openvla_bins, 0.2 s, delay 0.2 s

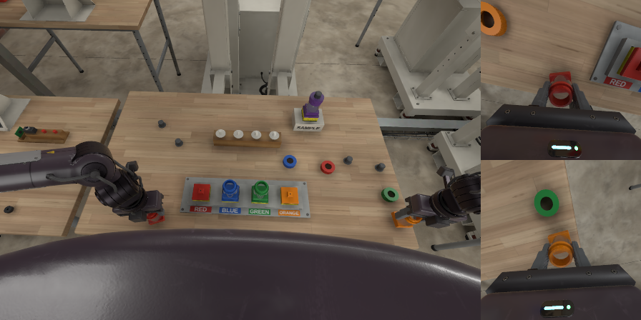R 502 171 638, 0 47 88, 98 18 -10, 43. L -265 159 645, 0 47 88, 99 -10 6, 43. Base. Head 2 62. Camera 694, 0 -47 -88

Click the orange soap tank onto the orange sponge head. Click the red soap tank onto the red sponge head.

95 119 127 128 129 130 66 155 110 124 128 136 142 68 128 128 128 128 128
